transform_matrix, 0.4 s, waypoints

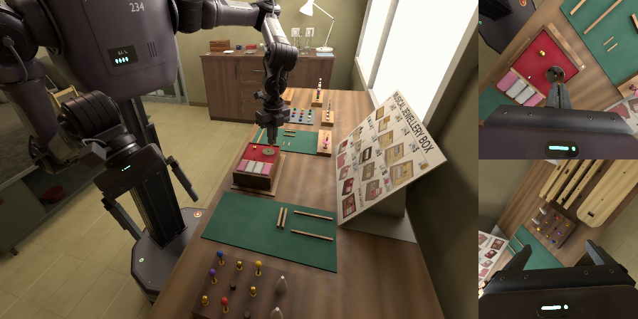R 439 -181 230, 56 7 -82, -36 -88 -32, 110. L 353 303 116, 0 0 -100, 41 91 0, 3. Base. Camera 738 -291 550, -55 59 -59, 76 65 -5
right matrix: 0.745 -0.359 0.562 0.439 -0.473 -0.878 0.067 -0.181 0.469 -0.316 -0.825 0.230; gripper: 0.110
left matrix: -0.910 0.414 0.000 0.353 0.414 0.910 0.003 0.303 0.002 0.003 -1.000 0.116; gripper: 0.003
base: 0.000 0.000 0.000

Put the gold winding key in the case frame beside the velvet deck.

right matrix: 0.747 -0.360 0.558 0.439 -0.473 -0.878 0.067 -0.182 0.466 -0.314 -0.827 0.230
left matrix: -0.998 0.059 0.000 0.327 0.059 0.998 0.004 0.240 0.000 0.004 -1.000 0.115; gripper: 0.000
base: 0.000 -0.001 0.000
